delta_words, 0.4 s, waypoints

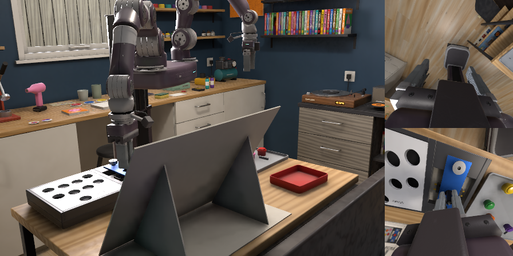R -205 370 1032, 0 100 -1, 31 1 95, 17. L 259 176 1754, 0 100 0, -34 0 -94, 94. Base. Camera 1263, -1 25 97, 100 3 0

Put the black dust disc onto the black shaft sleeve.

R up 6 tipaway 0 L right 0 tipaway 0 B500500500
